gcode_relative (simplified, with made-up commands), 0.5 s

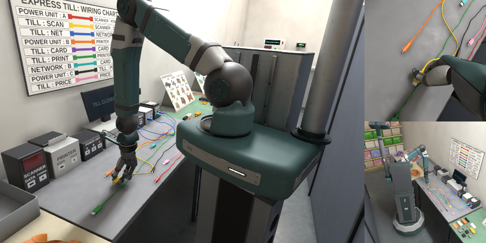R 167 -339 820, 57 20 -80, -75 -26 -60, 0, tips 51 53 112, 20 43 117, 5 37 70. Base. Camera 522 288 1343, -68 -64 -36, -70 72 5

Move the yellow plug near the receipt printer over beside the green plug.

G91 G1 X-0.6 Y-18.2 Z13.9 A0.0 B0.0 C-7.0 S0.0
